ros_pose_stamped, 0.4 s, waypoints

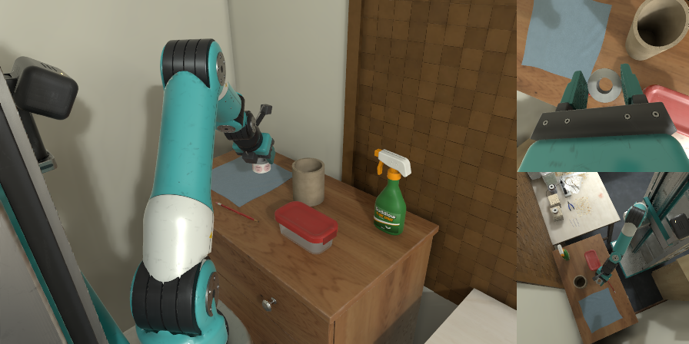R 697 255 182, 57 31 -76, 48 -88 0, 51. Camera 70 -523 698, 54 68 -50, 76 -65 -7
pose: {position: {x: 0.6968, y: 0.2552, z: 0.1822}, orientation: {x: -0.909, y: -0.231, z: -0.337, w: 0.085}}
gripper: {position: 0.0508}

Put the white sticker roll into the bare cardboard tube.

pose: {position: {x: 0.8225, y: 0.2067, z: 0.1762}, orientation: {x: -0.911, y: -0.218, z: -0.341, w: 0.081}}
gripper: {position: 0.0408}
